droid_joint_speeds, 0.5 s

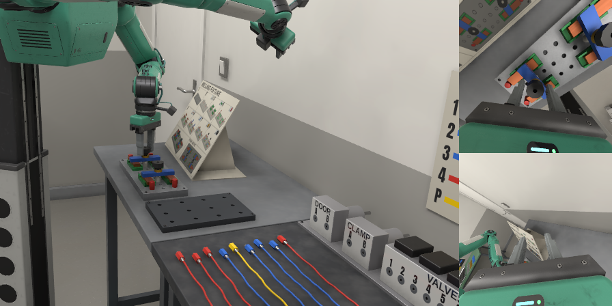R joints 94 32 -99 90 -35 39 -28, 630 41 449, -3 88 -48, 83 -25 -51, 40. L joints 9 50 -69 135 25 -90 58, 226 193 80, -1 0 -100, -28 -96 0, 45. Torso joints 916. Base. Camera 727 -1286 549, -14 95 -29, 98 16 6

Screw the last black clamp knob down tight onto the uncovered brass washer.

[0.00, 0.00, 0.00, -0.01, 0.00, 0.01, 0.00, 0.64, -0.20, -0.06, 0.23, 0.00, -0.03, -0.06, 0.72, 0.76, -0.002, 0.000, 0.000, 0.000]
